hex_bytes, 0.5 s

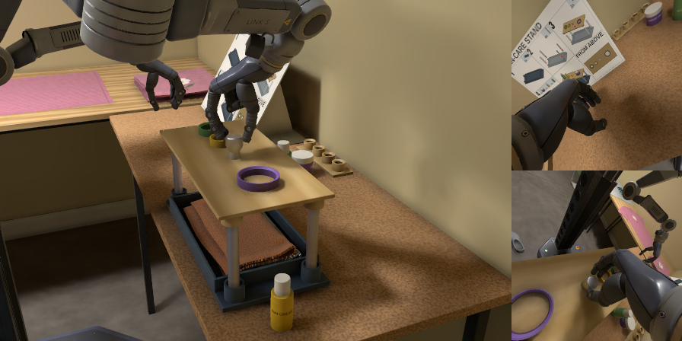R -40 306 835, 0 100 0, -89 0 45, 32, tips 15 22 125, 24 67 126, 6 69 126, -10 42 56, -22 42 51. L -242 409 1329, 0 100 0, -93 0 -36, 34, tips 15 -22 125, 21 -71 125, 4 -72 125, -13 -72 122, -28 -74 109. Base. Camera 521, 0 41 91, 100 1 0

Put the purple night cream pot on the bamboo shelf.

76D7596878037FEB4823B7FF70B80180191A80280091A8018047F484180C7E9863800800800800800800A51800800800800800800800800800800800800800800800800800800
